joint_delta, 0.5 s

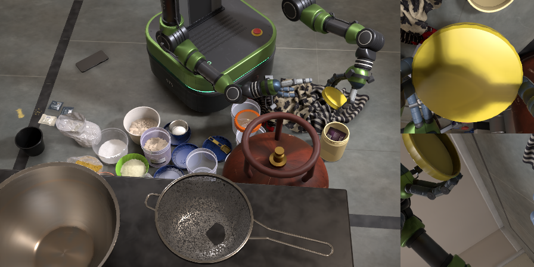R joints -6 -12 95 131 -48 82, 513 0 318, 47 86 -21, -47 4 -88, 126, tips 0 -75 145, 12 74 146, -12 74 147. L joints -2 27 79 41 -78 165, 635 66 314, -23 -45 -86, 87 -50 2, 97, tips 0 57 145, 12 -57 147, -12 -57 146. Torso joints 16. Camera 1228 -1002 1708, -47 35 -81, 64 77 -4

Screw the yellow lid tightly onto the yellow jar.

R501500503492504510500t500500500i500500500m500500500 L414494428237661514485t500473499i500524500m500525500
